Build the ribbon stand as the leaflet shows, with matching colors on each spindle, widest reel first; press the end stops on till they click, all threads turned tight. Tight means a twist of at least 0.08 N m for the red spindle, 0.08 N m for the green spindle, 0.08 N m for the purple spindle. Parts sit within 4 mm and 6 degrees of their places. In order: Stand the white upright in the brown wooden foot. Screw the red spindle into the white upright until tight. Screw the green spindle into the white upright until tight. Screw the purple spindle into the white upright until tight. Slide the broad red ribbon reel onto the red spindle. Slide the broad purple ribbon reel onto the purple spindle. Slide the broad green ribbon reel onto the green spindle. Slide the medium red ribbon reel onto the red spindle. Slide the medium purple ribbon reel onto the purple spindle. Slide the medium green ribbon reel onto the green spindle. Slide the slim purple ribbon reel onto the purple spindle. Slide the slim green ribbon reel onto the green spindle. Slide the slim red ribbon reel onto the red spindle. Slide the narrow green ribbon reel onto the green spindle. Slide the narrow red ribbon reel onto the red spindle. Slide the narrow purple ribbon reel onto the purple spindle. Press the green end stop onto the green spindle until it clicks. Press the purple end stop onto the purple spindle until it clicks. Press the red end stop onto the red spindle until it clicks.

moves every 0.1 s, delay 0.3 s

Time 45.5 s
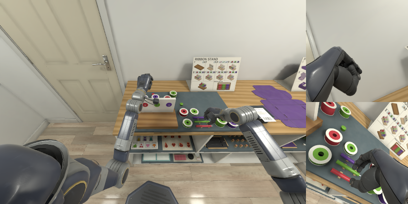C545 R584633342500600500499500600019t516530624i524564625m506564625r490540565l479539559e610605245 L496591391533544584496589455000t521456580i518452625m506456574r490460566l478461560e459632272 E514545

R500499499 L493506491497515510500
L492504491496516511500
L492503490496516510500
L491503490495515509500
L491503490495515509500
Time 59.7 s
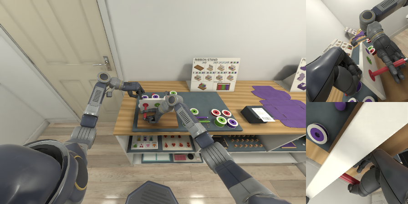C545 R484633352402521499521598501039t515513625i524571625m506563624r490540566l479539559e563611284 L479610370544590505411544491000t521456580i517454624m506456574r490460566l478461560e420609303 E514545

R521499501t501521498m500510501 Li501508497
R521497502t501524497
R518494502t501526496m500498499
R502484501t501519496m500495499e505495504
R487478500t499497501m500495500e499491509 Li501507497
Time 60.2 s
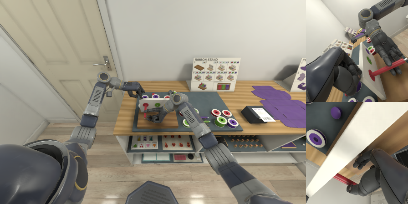C545 R492630351402521499521598500040t515519625i524571625m506577626r490540566l479539559e567611282 L479609370544590505411544491000t521456580i517453624m506456574r490460566l478461560e420609302 E514545

R473493499t499489503m500497500e489494508
R466514500t499488502e483499504
R481529500
R501532500
R511520500 Li501506498
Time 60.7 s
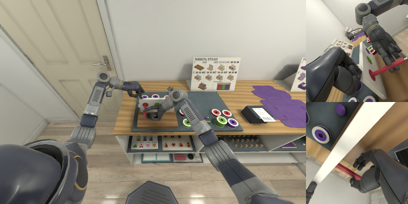C545 R485626351402521499521598499030t515527624i524571625m506572626r490540566l479539559e566609285 L479609370544590505411544491000t521456580i517454624m506456574r490460566l478461560e420609302 E514545

R513514500t501508500
R516508501t502511500m500509501
R519504501t502514499m500511501 Li501507497
R521501501t501517499m501512501
R522499501t501521499m501510501 Li501507497
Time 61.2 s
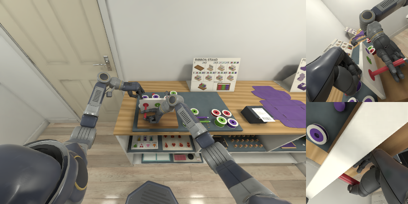C545 R485633352402521499521598501041t514512625i524571625m506563624r490540566l479539559e564611284 L479610370544590505411544491000t521456580i517451625m506456574r490460566l478461560e421609303 E514545

R522497502t500524498
R519494502t501526496m500499500
R503485501t501520496m499495500 Li501506498
R487478500t500498500
R472493499t499489502m500497500 Li500504498
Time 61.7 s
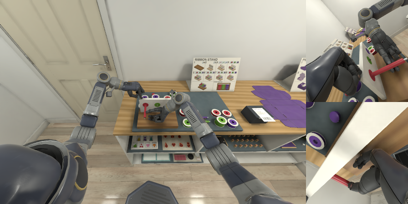C545 R494630351402521499521598499029t516530624i524571625m507577626r490540566l479539559e568611282 L479609370544590505411544491000t521456580i517454624m506456574r490460566l478461560e420608302 E514545

R466514500t499488502e486498505 Li500504498
R481529500 Li500503498
R501532500
R511521500 Li500502499
R514514500
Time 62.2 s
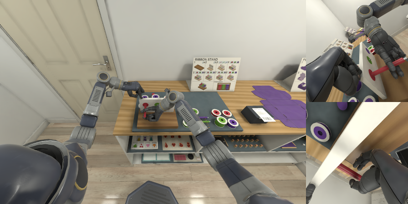C545 R482629351402521498521598500032t515524624i524571625m507572626r490540566l479539559e564609285 L479610370544590505411544491000t521456580i517453624m506456574r490460566l478461560e420609302 E514545

R517508501t501512500m500509501 Li500501499
R519504501t501515499m500511501 Li500501499
R520501502t501518499m500511501
R521499501t501521498m500509501 Li499501499
R522497501t501524497
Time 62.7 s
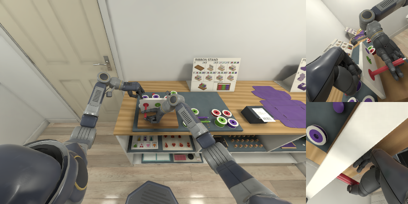C545 R486632351402521499521598501044t515510625i524571625m506566625r490540566l479539559e565611284 L480610370544590505411544491000t521456580i517451625m506456574r490460566l478461560e421609302 E514545

R521497501t501526497m500498500 Li499500500
R511498501t501521496m500495500
Rt500499500 Li499499500
R500499500t499490502
R501500500t499488502 Li499499500
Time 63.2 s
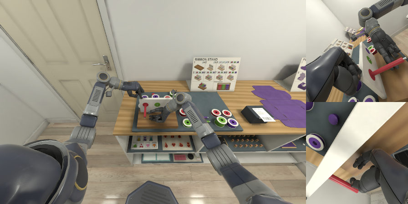C545 R494630351402521499521598499023t516534623i524571625m506574626r490540566l479539559e568611282 L479609370544590505411544491000t521456580i517451625m506456574r490460566l478461560e420608302 E514545

R501498500
R494488500 Li499498500
R485481501
R472494500
R466514500 Li499497500
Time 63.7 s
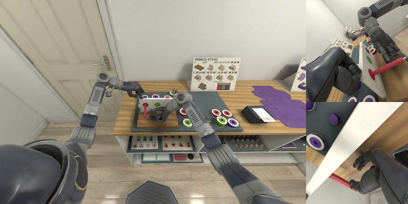C545 R493627351402521499521598499034t515523624i524571625m506572626r490540566l479539559e568610282 L479610370544590505411544491000t521456580i517451625m506456574r490460566l478461560e420609302 E514545

R481529500e492504498
R502533500 Li499497500
R513520500
R515513500t502508500m500504500
R518508501t502512500m500509501
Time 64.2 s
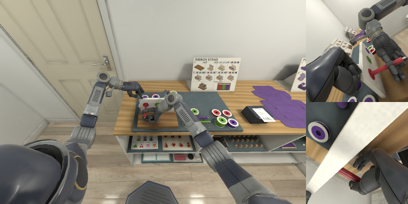C545 R483631351402520499520598500039t514518624i524571625m506571626r490540566l479539559e563610284 L479610370544590505411544491000t521456580i517450625m506456574r490460566l478461560e421609302 E514545

R520504501t502515500m500511501 Li499498500
R521501501t501518499m500511501
R521499501t501522498m500509501
R521497501t501525497m500505500 Li499499500
R519495501t501526496m500498500
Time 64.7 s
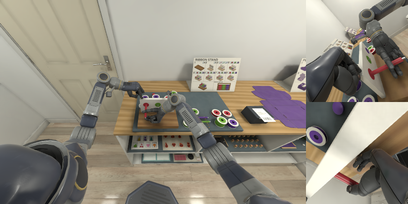C545 R488631351402521499521598500048t515509626i524571625m506572625r490540566l479539559e566611283 L479610370544590505411544491000t521456580i517449625m506456574r490460566l478461560e421609302 E514545

R506486501t501523495m500495499
R489478501t500501500
R473493500t499490502
R466514500t499488502m500499500 Li498496501
R481529500t499492501
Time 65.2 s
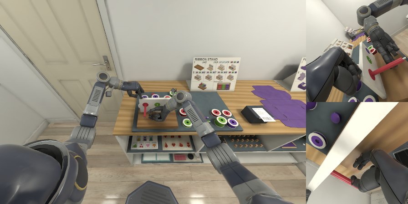C545 R492626351402521499521598500022t516535622i524571625m506573625r490540566l479539559e568610282 L479610370544590505411544491000t521456580i517451625m506456574r490460566l478461560e420608302 E514545

R502532500e501508492 Li499497500
R512520500
R515513499t501507500
R518508500t502511500m500510502
R521504501t501514499m500512502
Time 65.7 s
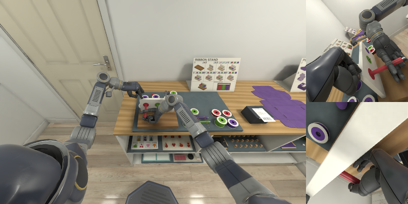C545 R483632352402520499520598501039t514513625i524571625m506563624r490540566l479539559e564611285 L479610370544590505411544491000t521456580i517449625m506456574r490460566l478461560e421609303 E514545

R521501502t500517499m500512502
R521499501t500521498m500509501
R522497501t500523497 Li499499500
R520495501t501526497m500498500
R506486501t501523496m500495499
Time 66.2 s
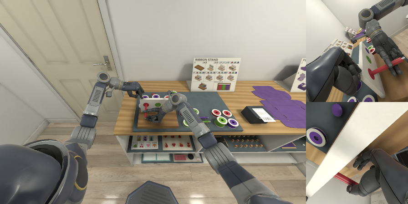C545 R489631351402521499521598500049t515510625i524571625m506574626r490540566l479539559e566611283 L479610370544590505411544491000t521456580i517448626m506456574r490460566l478461560e421609302 E514545

R488478500t500502499
R472493499t499490502
R466514500t499488502
R482528500t500492501
R502532500e501508493 Li499497500
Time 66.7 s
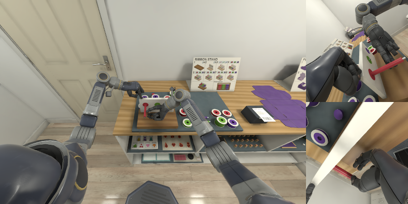C545 R488625351402521499521598500027t515530623i524571625m506572625r490540566l479539559e565609284 L479610370544590505411544491000t521456580i517450625m506456574r490460566l478461560e420609302 E514545

R512520500
R514514500t501507500
R513512501t501511500m500510502
Rt501513500m500512502
Rt501516500m501513502
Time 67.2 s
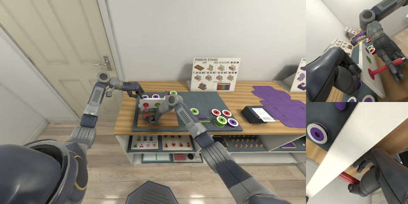C545 R484632352402521499521598501039t514513624i524571625m506563624r490540566l479539559e564611284 L479610371544590505411544491000t521456580i517448626m506456574r490460566l478461560e421609303 E514545

Rt502518499m501514502 Li499499500
Rt502520498m501514501 Li499499500
R510512502t502521498m500514501 Li499499500
R515510502t502521497m500514500
R520507502t502521497m500514501
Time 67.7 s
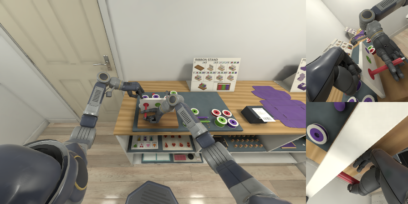C545 R485632351402521499521598501040t515514625i524571625m506567625r490540566l479539559e565611284 L479610370544590505411544491000t521456580i517449625m506456574r490460566l478461560e421609303 E514545

R522504502t502522496m500512500
R525502502t502523496 Li499500500
R527500502t501525495m500504499
R525497502t501527495m500494500 Li500501499
R510488502t501528494m500491500 Li500502499
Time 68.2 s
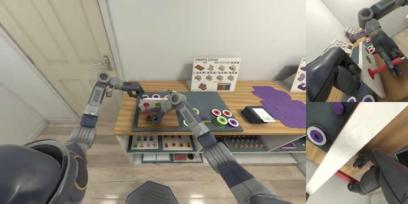C545 R488630351402522498522598501046t515515625i524571625m506580626r490540566l479539559e567611284 L480610370544590505411544491000t521456580i516448626m506456574r490460566l478461560e422609302 E514545

R489479501t500504499m500491500
R472493500t499487503 Li499497500
R466514500t499483504
R480530499t500487502 Li499496501
R501533500e501507492
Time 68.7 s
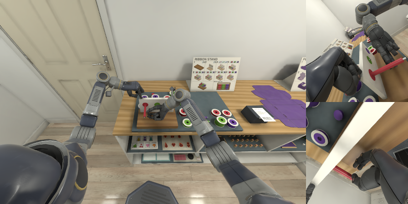C545 R488624351402521499521598500023t515534622i524571625m506572625r490540566l479539559e565609284 L479609370544590505411544491000t521456580i517452625m506456574r490460566l478461560e420608302 E514545

R512521500
R515513500t501508500
R518508501t501512500m500510502
R521504501t500514499m500512501
R522501501t500517498m500512501
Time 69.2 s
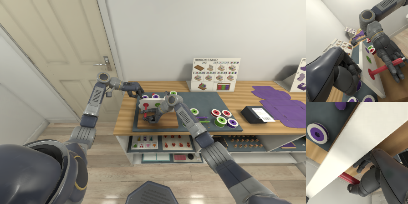C545 R484633352402521499521598501040t515512625i524571625m506563624r490540566l479539559e564611284 L479610370544590505411544491000t521456580i517448626m506456574r490460566l478461560e421609303 E514545

R522499501t500520498m500509501
R523497501t500523498m500506501 Li499501499
R522495502t501525497m500498500
R516492501499500499500t501523496m500495499 Li499500500
R508486501500501496500t500507499i500497501
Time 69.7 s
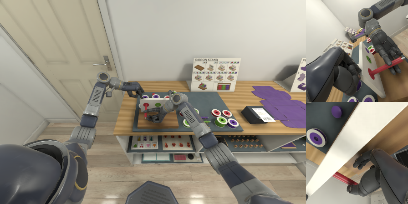C545 R492630351402521499521598500045t514514625i524571625m506577626r490540566l479539559e568611283 L479610370544590505411544491000t521456580i517449625m506456574r490460566l478461560e421609302 E514545

R498482499502505492500t500497502m500495500
R491481497503510488500t500494502i500496500m500495500 Li499499500
R489487497504512486500t500495501i500495499m500495500
R490495497505512486500i500499500m500498500
R491499497506511486500t500503499i500498499 Li500501499
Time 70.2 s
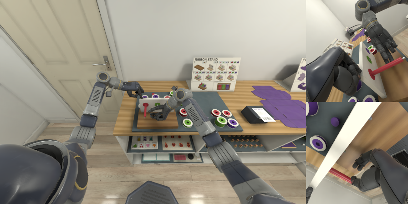C545 R495624351405530505530595500022t515533624i524569626m506570625r490540566l479539559e569609283 L479610370544590505411544491000t521456580i517449625m506456574r490460566l478461560e420609302 E514545

R492500497506511486500t500499500i500499500m500498500
R493501497507511487500t500503500i500498500e493493507
R493502496507510487500t501507498i499497499m500496498r500501498l501501498
R494502496508510486500t501511497i499494499m500495498r500500497
R494501497509510486500t500496501i500501501m500500501r500500501l500500501 Li499499500
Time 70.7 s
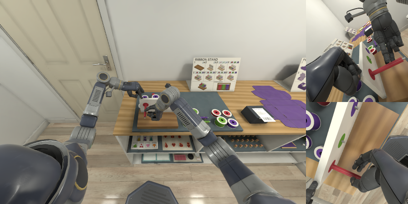C545 R490622350420552529555584500020t515530624i524565625m506566625r490540566l479539559e565606287 L479610370544590505411544491000t521456580i517450625m506456574r490460566l478461560e420609302 E514545

R496501497509509486500t499492502
R496502497509509486500t499490502
R497502497509509486500t499496501i500501500m500501500
R497502497509507487500t500499500e478503499
R499501498506504492500t500501500
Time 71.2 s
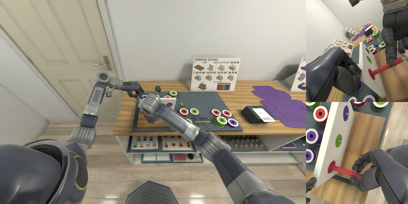C545 R487623349446564554576564501021t515529624i524564626m506564626r490540566l479539560e557602291 L479610370544590505411544491000t521456580i517450625m506456574r490460566l478461560e420609302 E514545

Li499499500
R501500500
hold
hold
hold
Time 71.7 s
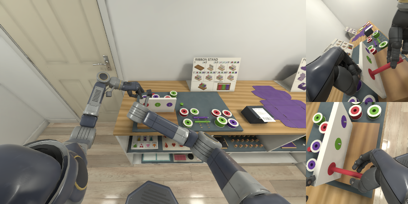C545 R487623348458565564584554500022t515528624i524565625m506565625r490540566l479539560e551602291 L479610370544590505411544491000t521456580i517450625m506456574r490460566l478461560e421609302 E514545

R501501501t500505500i500495500m500495500e498504497
R501501502501500500500e497506496 Li499499500
R501501502t500505500i500494500m500495500e497505496
Rt500505500i500494500m500495500e497504496
R501500502t500500499i500494500m500495500
Ri500499500m500495500e496505497 Li499498500
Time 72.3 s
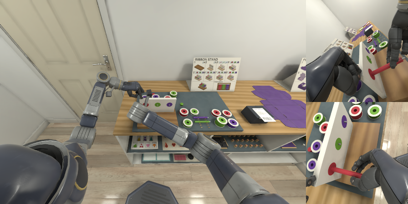C545 R487623349458564564584554501013t515532625i524560626m506561625r490540566l479539560e550604290 L479610370544590505411544491000t521456580i517450625m506456574r490460566l478461560e420609302 E514545

R500500502t501508498i499495498m500498499
R500500502500500501500t502521494i498490496m499493496r500500498l500500498e496506495
R501500502500500506500t504531488i497485494m499488493r500500497l501500497e499512490
R502502501500500512500t505533485i496483492m499486492e502518484
R503503501500500518500i496482492r500500497l501501497e504524477
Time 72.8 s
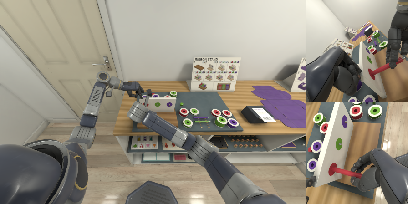C545 R487623350458564564584554501009t514533624i524557626m506556626r490540566l479539560e549606288 L479610370544590505411544491000t521456580i517449625m506456574r490460566l478461560e420609302 E514545

R503503501500500522500r500500497e503527471
R503503500500500523500r500500497l500500498e504526469
R503504500500500524500t507533485r500500497l500500498
R502504500500500525500
R502503500500499525500t509534484i497485494r500501497l500501498
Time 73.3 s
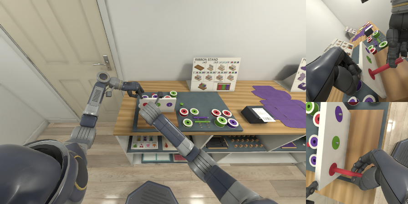C545 R487624350439547564561579500006t512534624i524556625m506556625r491540561l479540555e550619275 L479610370544590505411544491000t521456580i517449625m506456574r490460566l478461560e420609302 E514545

R502503500500499524500
R501503500501500523500
R501503500501500521500r499501499l500501498
R502502500500499519500
R502501501500499511500
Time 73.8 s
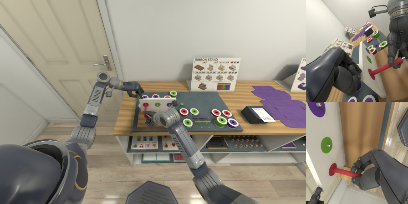C545 R487625350425515564519598500006t512534624i525554625m506555624r491541557l479541552e554628260 L479610370544590505411544491000t521456580i517449625m506456574r490460566l478461560e420609302 E514545

Rt511535483r500502499
R501500500501500501500
hold
hold
R501499501500499496500t508527490i496489496m500490495
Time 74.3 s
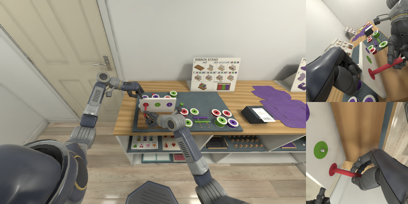C545 R488625350423502564502600499006t512534625i525554625m506555624r490542556l478541551e555630255 L479610370544590506411544491000t521456580i517449625m506456574r490460566l478461560e421609302 E514545

R500498500500499491500t503510498i498496499m500497499
R500497500500500487500t500499500i500501500m500501500
R499497500500499483500t500498499i501502499m499502499
R498497499500499478500t500497499i501503499m500502499
R498497499500500475500t500496500i500503500m500503500
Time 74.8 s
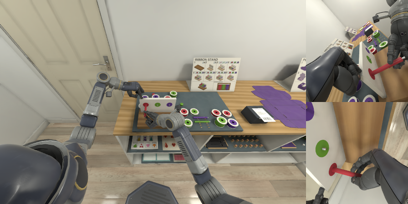C545 R488625350424511564514599500009t513533625i525555625m506557625r490543556l478541551e555629258 L479610370544590506411544491000t521456580i517449625m506456574r490460566l478461560e420609302 E514545

R498497499500500473500t501495500i500508500m500507500r500498504l500499503e492483530
R499497499500500473500t502498500i499508500m500505500r500499503
R499497499500500475500i498505500r500498506l501498506
R498498499499500477500t501501500i498501501r500500504l500499503
R498498499500500480500r500500504
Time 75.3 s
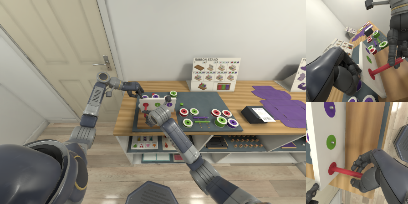C545 R487624349437544564558582501022t514527624i526564625m506564625r490542559l478541553e550621273 L479610370544590505411544491000t521456580i517449625m506456574r490460566l478461560e421609302 E514545

R499498499500500485500r500500502l500500502
R500499499500501492500m500501501r500500502
R501500500500501497500r500500502
Rl501500502
Rr500499501
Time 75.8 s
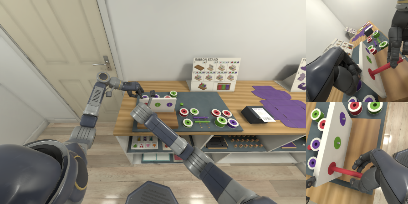C545 R487623349454561564580560501021t514528624i524565626m506564625r490541564l478539557e544614280 L479610370544590505411544491000t521456580i517449625m506456574r490460566l478461560e421609302 E514545

Rr500499501
Li500499500
Rt501505500i500494500m500494500
R501500501
Rt500505500i500493499m500494499
R500500502t500504500i500493499m500494499
Rt500499500i500498500m500495500
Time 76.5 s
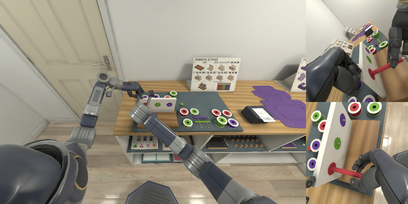C545 R487624349455562564581559500014t515532624i524561626m506561626r490540566l479539559e544614280 L479610370544590505411544491000t521456580i517449625m506456574r490460566l478461560e421609302 E514545

R501500502t500501500m501500500
Rt502514495i498494497m500496497r500500499l500500499
R500500502t503526490i497488495m499491494r500500497l500500497
R501500502500499504500t504532485i497484493m499486492
R502501501500499510500t505530486r500500497l501500497
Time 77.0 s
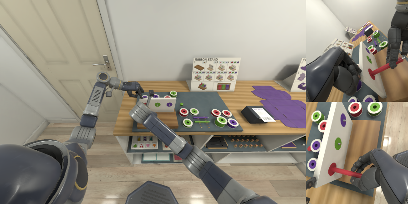C545 R487624349455562564581559500010t515532625i524558626m507557626r490540566l479539559e543613281 L479610370544590505411544491000t521456580i517449625m506456574r490460566l478461560e420609302 E514545

R503502500500500517500m499487493r500500497e514512489
R503502501500500524500r500500497l501501498
R504503501500500528500t505530486r500500497l500500498
R503504500500500529500
R502504500500500529500t507531486r500501497l500500498
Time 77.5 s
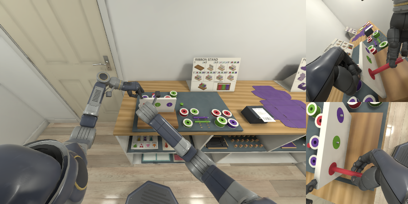C545 R487624350444553564568573500007t514535624i525557625m507556624r490540561l479539555e547616278 L479610370544590506411544491000t521456580i517449625m506456574r490460566l478461560e421609302 E514545

R502503500500499528500
R502503500501499527500t510532485i497488495m499489494l500501498
R502502500501499525500m499489495r499501499
R502501499501500518500
R502500500501500509500
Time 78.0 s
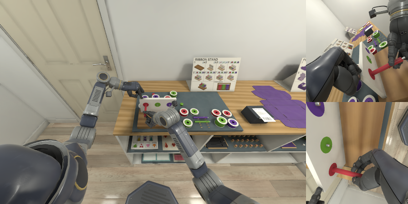C545 R487625350424513564516599500006t511534624i525554624m507555623r491541557l479540552e554628259 L479610370544590505411544491000t521456580i517449625m506456574r490460566l478461560e421609302 E514545

Rt512532485i496489496m498488494r500501499l500501499
hold
R501500500500499500500
hold
hold
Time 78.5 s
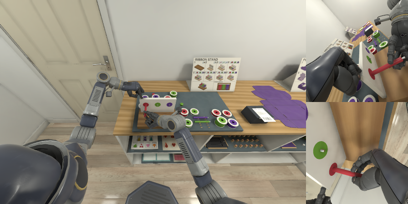C545 R488624350423500564500600500006t512535624i525555624m507556625r490542556l478541551e555630254 L479610370544590506411544491000t521456580i517449625m506456574r490460566l478461560e421609302 E514545

R500499500500500496500t506517494i498494498m500493497
R500499500500500491500t500501500i500499500m500499500
R499498499500499487500t500499500i500501500m500501500
R499497499500499482500t500498500i500503500m500503500
R498497499500499478500t500497499i500504499m500503499e497488527
R498497499499500475500t501494500i500506500m500506499r500499502l500499501
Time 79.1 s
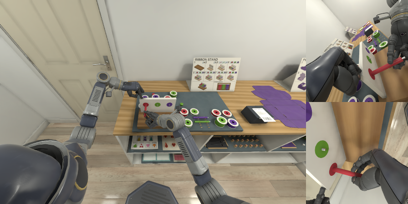C545 R488624350424508564510600500009t512533624i525556625m506557626r490542556l478541551e554629258 L479610370544590506411544491000t521456580i517449625m506456574r490460566l478461560e420609302 E514545

R499497499499500473500t502496500i500507500m500505500r500497503l501498505
R498497499500500473500i499504501r500499506l500499504
R498498499500500474500t502500500r500499504l500499503
R498498499500500476500t501501500r500500503l500499504
R499498499500500480500r500500502l501499504
